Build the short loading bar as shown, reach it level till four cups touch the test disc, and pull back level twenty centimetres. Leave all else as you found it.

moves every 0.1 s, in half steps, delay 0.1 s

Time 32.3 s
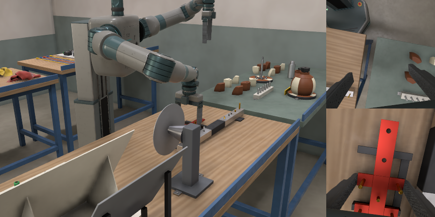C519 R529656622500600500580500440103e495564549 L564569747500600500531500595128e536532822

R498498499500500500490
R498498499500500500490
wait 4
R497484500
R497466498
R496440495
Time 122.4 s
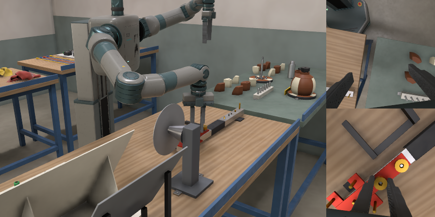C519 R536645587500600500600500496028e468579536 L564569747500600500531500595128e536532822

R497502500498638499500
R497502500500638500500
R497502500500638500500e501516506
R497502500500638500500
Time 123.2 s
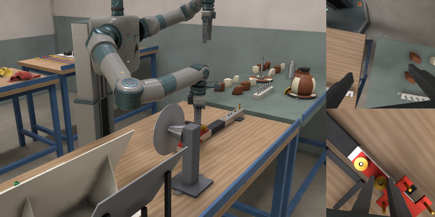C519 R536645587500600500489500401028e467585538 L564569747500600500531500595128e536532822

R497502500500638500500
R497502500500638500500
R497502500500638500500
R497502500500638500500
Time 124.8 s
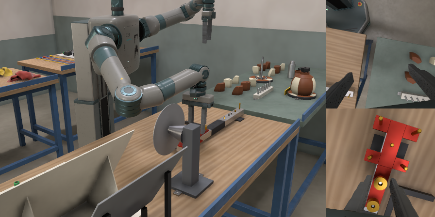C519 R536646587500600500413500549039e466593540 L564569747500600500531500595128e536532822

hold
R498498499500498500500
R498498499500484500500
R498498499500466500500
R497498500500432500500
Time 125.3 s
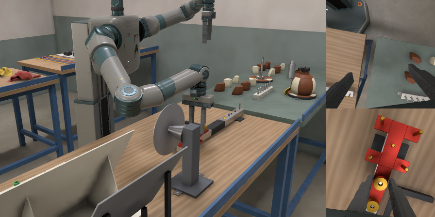C519 R536646587500600500410500544037e466593540 L564569747500600500531500595128e536532822

R499498502500404500500
R499498502500382500500
R498498499500372500500
R496500499500368500500
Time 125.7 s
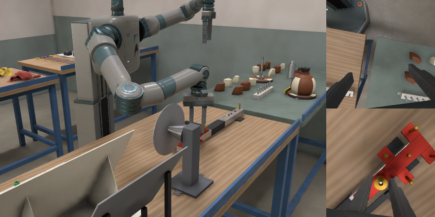C519 R536646587500600500401500489037e467591540 L564569747500600500531500595128e536532822

R498498499501368498500
R497498500501368498500
R498498499500368500500
R499498502500368500500
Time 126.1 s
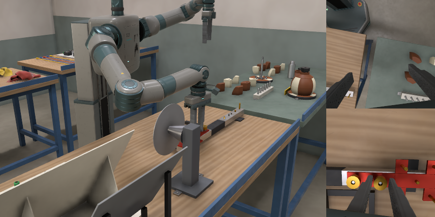C519 R536646587500600500438500422037e467587538 L564569747500600500531500595128e536532822

R497498500500368500500
R498498499500368500500
R497498500502368501500e505476494
R498498499502370501500
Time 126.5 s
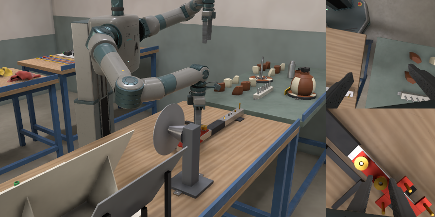C519 R536646587500600499512499401037e467584537 L564569747500600500531500595128e536532822

R498498499500370500500
R497498500500368500500
R497498500500368500500
R497498500500368500500
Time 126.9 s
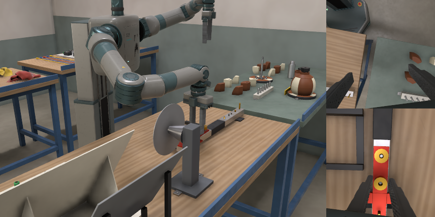C519 R536646587500600499579500438037e468580536 L564569747500600500531500595128e536532822

R500498500500368500500
R497498500500368500500
R497498500502368501500
R497498500502368501500
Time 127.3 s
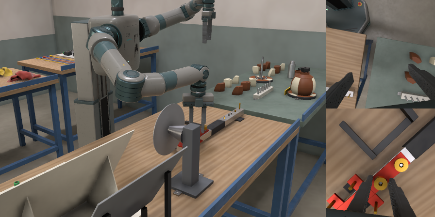C519 R536646587500600500599500512037e468577535 L564569747500600500531500595128e536532822

R500498500500368500500e508480499
R498500499500368500500
R498498499500370500500
R497500500500380500500
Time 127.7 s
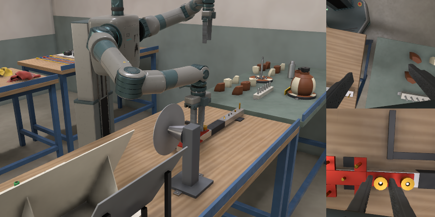C519 R536646587500600500561500579037e469574535 L564569747500600500531500595128e536532822

R497498500500392500500
R497498500500418500500
R497498500500444500500
R498498499500470500500
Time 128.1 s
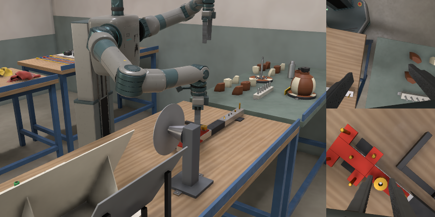C519 R536646587500600500506500600037e469572535 L564569747500600500531500595128e536532822

hold
hold
hold
hold
R497498500500500500462
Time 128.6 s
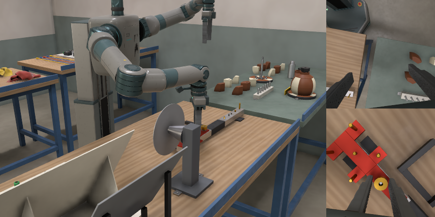C519 R536646587500600500497500600037e469572535 L564569747500600500531500595128e536532822

hold
hold
hold
R497498500500510500500
R497498500500524500500
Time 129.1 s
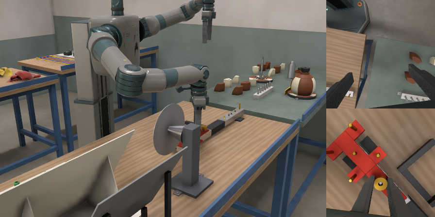C519 R536646587500600500497500600028e469572535 L564569747500600500531500595128e536532822

R497498500500552500500
R497498500500584500500
R497498500500610500500
R497498500500624500500e502512504
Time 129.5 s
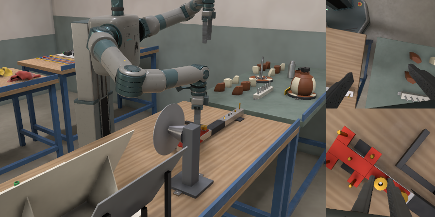C519 R536646587500600500523500597028e469573535 L564569747500600500531500595128e536532822

R497498500500628500500
R497498500500630500500
R497498500500632500500
R497498500500632500500
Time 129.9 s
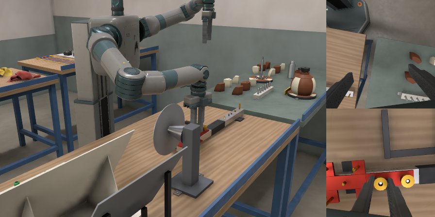C519 R536646587500600500583500556028e468575535 L564569747500600500531500595128e536532822

R497498500500632500500
R497498500500632500500e504512505
R497498500500632500500
R497498500500632500500
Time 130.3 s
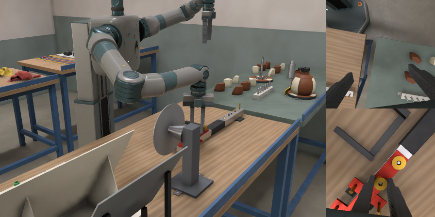C519 R536646587500600500598500480028e468578536 L564569747500600500531500595128e536532822

R497498500500632500500
R497498500500632500500
R497498500500632500500
R497498500500632500500
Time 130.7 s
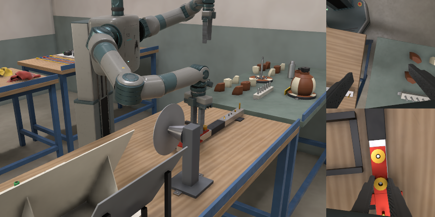C519 R536646587500600500555500417028e467581536 L564569747500600500531500595128e536532822

R497498500500632500500
R497498500500632500500e502516507
R497498500500632500500
R497498500500632500500
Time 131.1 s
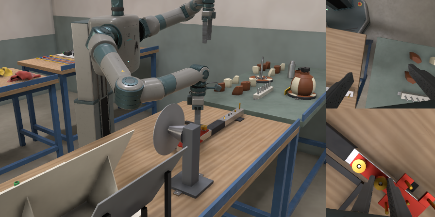C519 R536646587500600500480500402028e467584537 L564569747500600500531500595128e536532822

R497498500500632500500
R497498500500632500500
R497498500500632500500
R497498500500632500500
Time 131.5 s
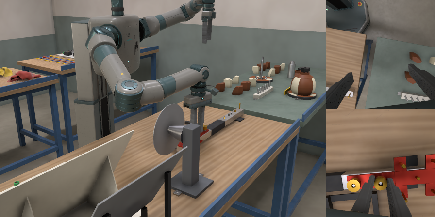C519 R536646587500600500416500445028e467588538 L564569747500600500531500595128e536532822

R497498500500626500500
R497498500500616500500e501518508
R497498500500596500500
R497498500500570500500
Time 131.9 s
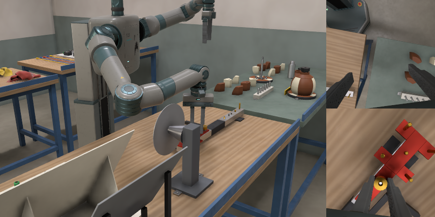C519 R536646587500600500402500518028e466592540 L564569747500600500531500595128e536532822

R497498500500544500500
hold
hold
hold
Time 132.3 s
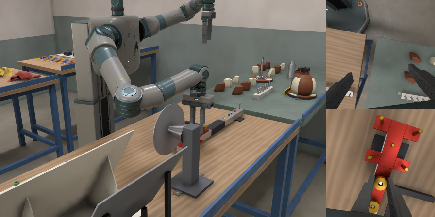C519 R536646587500600500413500549028e466593540 L564569747500600500531500595128e536532822

hold
R497498500500500500514
R497498500500500500509
hold
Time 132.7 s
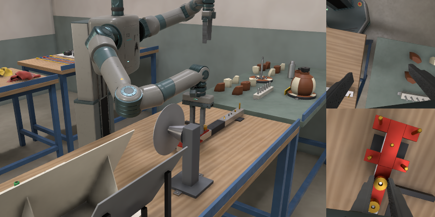C519 R536646587500600500413500549043e466593540 L564569747500600500531500595128e536532822

hold
R499498502500492500500
R499498502500476500500
R497498500500448500500
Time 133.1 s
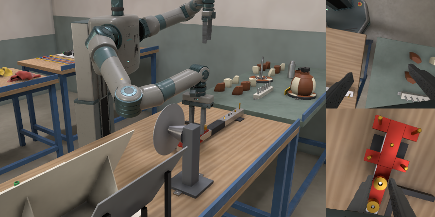C519 R536646587500600500412500548037e466593541 L564569747500600500531500595128e536532822

R498498499500416500500
R498498499500390500500
R498498499500376500500
R497498500500370500500
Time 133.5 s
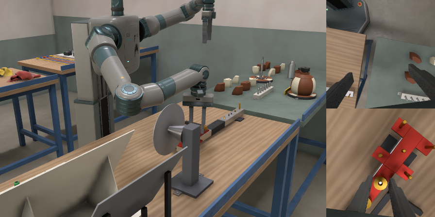C519 R536646587500600500400500508037e467591540 L564569747500600500531500595128e536532822

R497498500500368500500
R497498500501366498500
R498498499500366500500e504472491
R498498499502368501500
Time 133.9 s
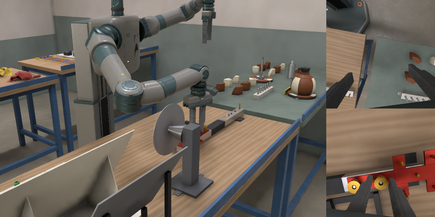C519 R536646587500600499424500435037e467588538 L564569747500600500531500595128e536532822

R497498500502368501500
R497498500502368501500
R498498499501368498500
R498498499500368500500
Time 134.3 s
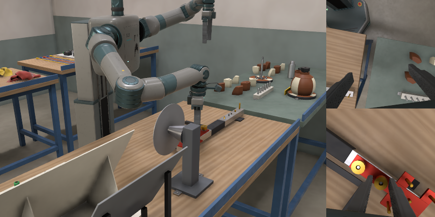C519 R536646587500600500493500400037e467583537 L564569747500600500531500595128e536532822

R497498500500368500500
R499498502500366500500
R497498500500366500500
R497500500502368501500
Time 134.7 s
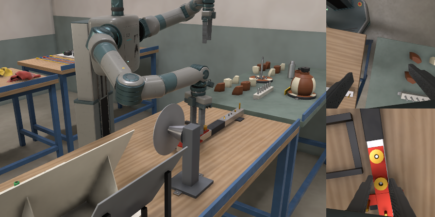C519 R536646587500600499566499425037e468580536 L564569747500600500531500595128e536532822

R498498499502368501500
R498498499502368501500e507480498
R498498499500368500500
R497498500500368500500
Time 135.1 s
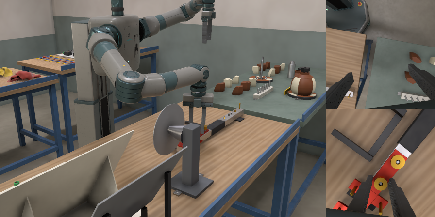C519 R536646587500600500600500494037e468578536 L564569747500600500531500595128e536532822

R499498502500368500500
R497498500500366500500
R498498499500366500500
R497500500500372500500
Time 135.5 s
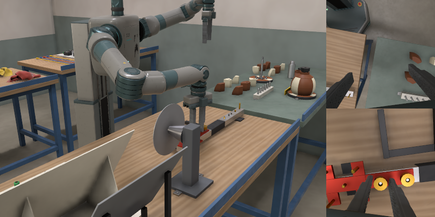C519 R536646587500600500574500567037e469575535 L564569747500600500531500595128e536532822

R497500500500384500500
R497498500500404500500
R498498499500430500500e506486499
R498498499500458500500
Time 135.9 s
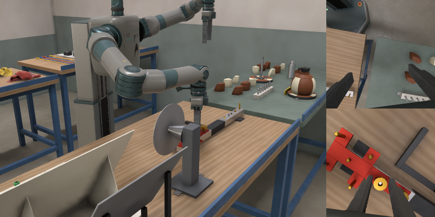C519 R536646587500600500513500599037e469573535 L564569747500600500531500595128e536532822

R500498500500480500500
hold
hold
R497498500
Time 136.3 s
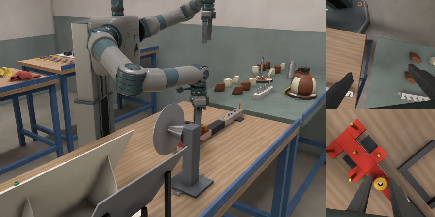C519 R536646587500600500494500600037e469571534 L564569747500600500531500595128e536532822

hold
R497498500500500500462
hold
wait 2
R497498500500508500500
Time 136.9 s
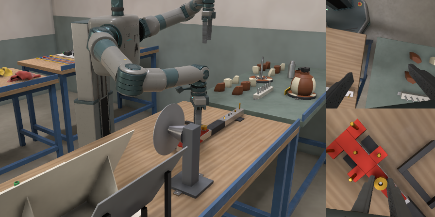C519 R536646587500600500494500600028e469571535 L564569747500600500531500595128e536532822

R497498500500524500500
R497498500500552500500
R497498500500584500500
R497498500500610500500
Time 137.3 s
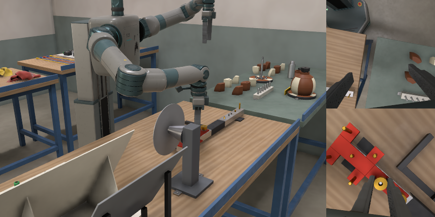C519 R536646587500600500512500599028e469572535 L564569747500600500531500595128e536532822

R497498500500624500500
R497498500500630500500
R497498500500632500500
R497498500500632500500
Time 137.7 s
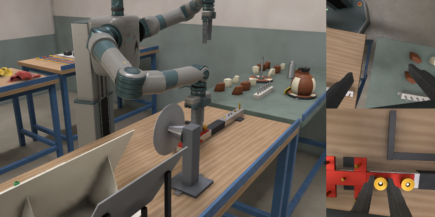C519 R536646587500600500575500566028e469574535 L564569747500600500531500595128e536532822

R497498500500632500500
R497498500500632500500e500510503
R497498500498632499500
R497498500498632499500
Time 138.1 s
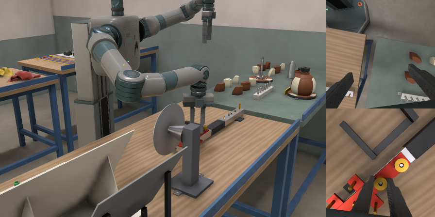C519 R536646587500600500600500493028e468577535 L564569747500600500531500595128e536532822

R497498500500634500500
R497498500500634500500
R497498500500632500500
R497498500500632500500
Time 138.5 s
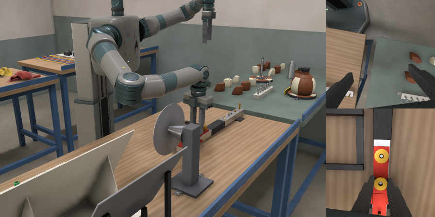C519 R536646587500600500565500424028e468580536 L564569747500600500531500595128e536532822

R497498500500632500500
R497498500498634499500
R497498500498632499500e501514506
R497498500498632499500
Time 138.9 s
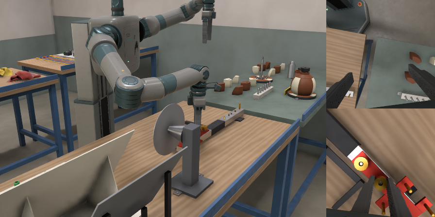C519 R536646587500600500491500400028e467583537 L564569747500600500531500595128e536532822

R497498500500632500500
R497498500500632500500
R497498500500632500500
R497498500500632500500
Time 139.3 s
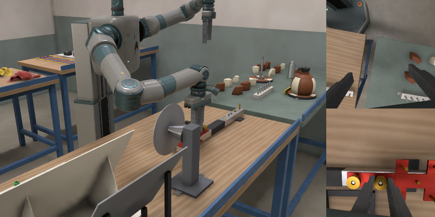C519 R536646587500600500423500436028e467586538 L564569747500600500531500595128e536532822

R497498500500634500500
R497498500500628500500
R497498500500618500500
R497498500500596500500
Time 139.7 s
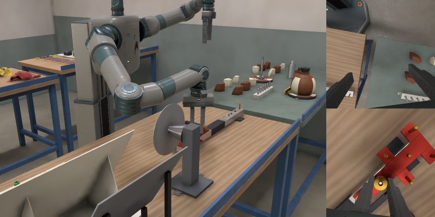C519 R536646587500600500400500508028e466591539 L564569747500600500531500595128e536532822

R497498500500570500500e504508505
R497498500500542500500
R497498500500520500500
hold
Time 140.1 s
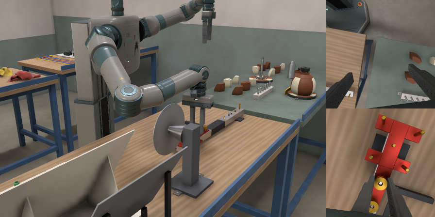C519 R536646587500600500412500547028e466593540 L564569747500600500531500595128e536532822

hold
hold
R497498500500500500514
R497498500500500500509
hold
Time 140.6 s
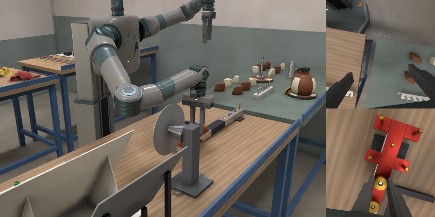C519 R536646587500600500412500548035e466593540 L564569747500600500531500595128e536532822

hold
R498498499500492500500
R498498499500476500500
R498498499500448500500
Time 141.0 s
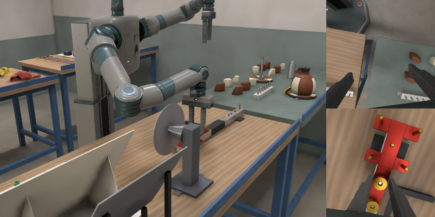C519 R536646587500600500412500547037e466593540 L564569747500600500531500595128e536532822

R497498500500416500500
R497498500500390500500
R497498500500374500500
R498498499500368500500
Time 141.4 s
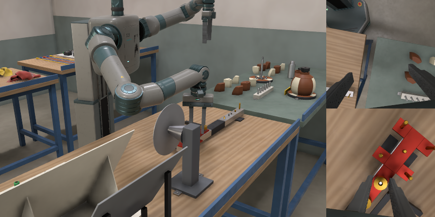C519 R536646587500600500400500506037e466591539 L564569747500600500531500595128e536532822

R498498499500368500500
R498498499500368500500
R497498500500366500500
R497498500501366498500
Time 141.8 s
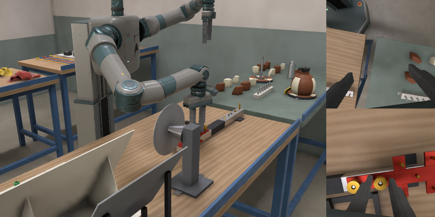C519 R536646587500600499425499434037e467587538 L564569747500600500531500595128e536532822

R497498500502366501500e503476492
R498498499502368501500
R498498499500368500500
R498498499500368500500
